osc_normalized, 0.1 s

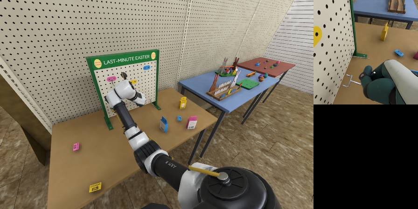R 618 -355 993, 54 4 -84, -21 -96 -18, 0, tips 38 80 89, 20 33 78, 5 40 64, -10 38 59, -22 38 54. Base. Head -41 35. Camera 85 -61 1438, 59 -53 -61, -65 -76 3

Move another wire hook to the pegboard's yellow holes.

[0.021, -0.024, 0.136, 0.006, -0.004, -0.024, 1.00, 0.000, 0.000, 0.000, 0.000, 0.000, 0.000, 0.000, 0.000, 0.000, 0.000, 0.000, 0.000, 0.000, 0.000, 0.000, 0.000, 0.000, 0.000, 0.000, 0.000]
